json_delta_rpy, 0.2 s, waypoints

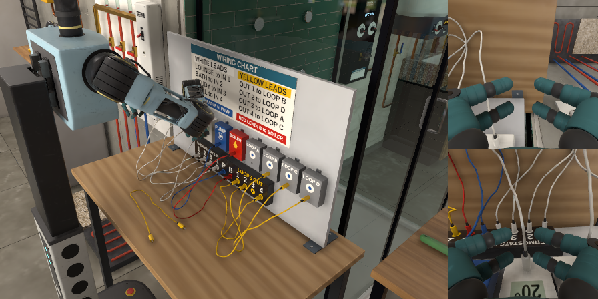R 465 14 195, 4 0 -100, 4 100 0, 25, tips 19 -20 109, 19 20 109, -19 20 109, -19 -21 109. L 361 341 203, 4 0 -100, 0 100 0, 24, tips 19 20 109, 19 -20 109, -19 -20 109, -19 20 109. Base. Camera -268 -1089 884, 55 68 -49, 78 -62 1

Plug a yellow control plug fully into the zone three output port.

{"right": {"position": {"x": -52.1, "y": -21.5, "z": -5.5}, "rotation": {"roll": -0.1, "pitch": 0.1, "yaw": -17.0}, "thumb": {"thumb_x": 0.0, "thumb_y": 0.5, "thumb_z": 0.0}, "index": {"index_x": 0.0, "index_y": 0.1, "index_z": 0.2}, "middle": {"middle_x": 0.0, "middle_y": -0.1, "middle_z": 0.1}, "ring": {"ring_x": 0.0, "ring_y": -0.1, "ring_z": 0.3}}, "left": {"position": {"x": -0.1, "y": -0.1, "z": 0.2}, "rotation": {"roll": 0.1, "pitch": 0.0, "yaw": 0.0}, "thumb": {"thumb_x": 0.0, "thumb_y": -0.1, "thumb_z": -0.1}, "index": {"index_x": 0.0, "index_y": -0.8, "index_z": 0.2}, "middle": {"middle_x": 0.0, "middle_y": 0.2, "middle_z": -0.1}, "ring": {"ring_x": 0.0, "ring_y": -0.1, "ring_z": 0.1}}}
